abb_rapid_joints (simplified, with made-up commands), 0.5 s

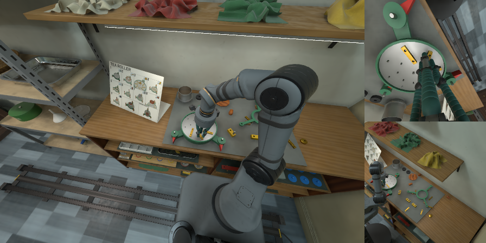R joints 31 -79 14 122 -13 51 120, 387 140 57, 0 0 -100, -100 -9 0, 19. Torso joints 690. Base. Camera 12 182 675, 58 11 -81, 18 -98 0
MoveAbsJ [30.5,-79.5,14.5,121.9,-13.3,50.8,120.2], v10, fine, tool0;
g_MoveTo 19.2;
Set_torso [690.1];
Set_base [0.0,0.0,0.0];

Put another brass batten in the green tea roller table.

g_MoveTo 34.5;
Set_base [0.0,0.1,0.0];
